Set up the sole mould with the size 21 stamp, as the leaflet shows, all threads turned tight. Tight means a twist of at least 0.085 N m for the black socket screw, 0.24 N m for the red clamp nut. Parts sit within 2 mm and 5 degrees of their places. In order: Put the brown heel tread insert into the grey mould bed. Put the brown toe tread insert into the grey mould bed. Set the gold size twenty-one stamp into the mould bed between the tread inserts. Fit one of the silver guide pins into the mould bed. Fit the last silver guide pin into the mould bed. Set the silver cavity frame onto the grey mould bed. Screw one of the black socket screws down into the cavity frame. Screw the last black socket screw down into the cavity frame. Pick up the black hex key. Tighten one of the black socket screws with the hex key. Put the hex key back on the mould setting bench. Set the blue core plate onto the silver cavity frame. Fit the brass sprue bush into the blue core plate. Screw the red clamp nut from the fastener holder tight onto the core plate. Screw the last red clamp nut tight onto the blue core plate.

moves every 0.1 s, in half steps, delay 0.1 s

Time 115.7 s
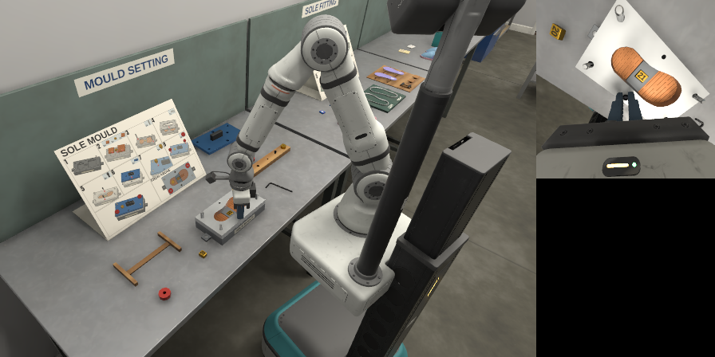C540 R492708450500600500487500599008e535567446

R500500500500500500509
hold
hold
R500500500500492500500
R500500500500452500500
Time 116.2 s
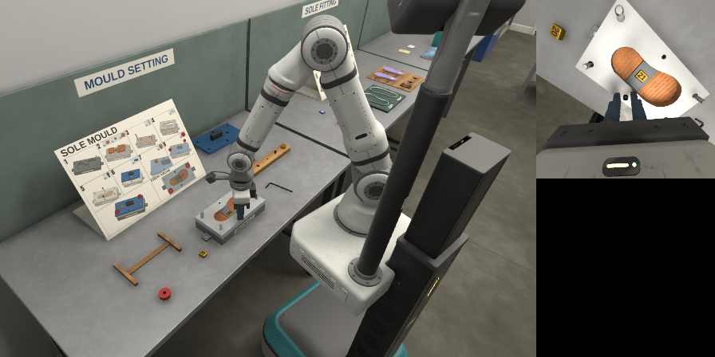C540 R492708450500600500481500598017e535567446

R500498500500408500500
R500498500500386500500
R500500500500382500500
R500500500500382500500
R500500500500382500500
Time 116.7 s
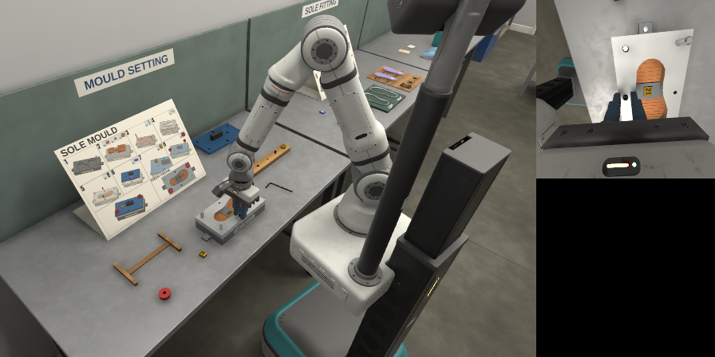C540 R492708450500600500410500544017e535567446

R500498500500382500500
R500500500500382500500
R500500500500380500500
R502500501500380500500
R502498501500382500500
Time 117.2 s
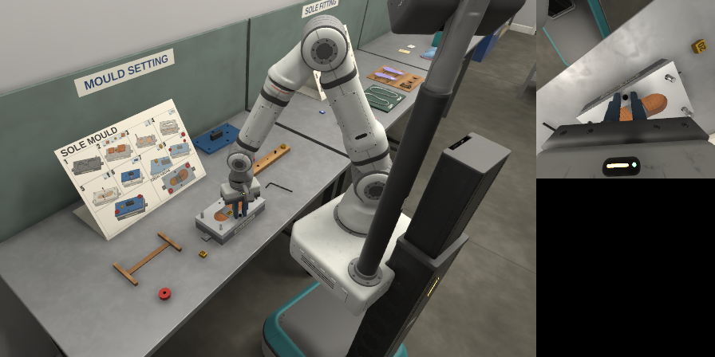C540 R492708450500600500420500440017e535567446

R500498500500382500500
R500500500500382500500
R500500500500382500500
R500500500500382500500
R500500500500380500500
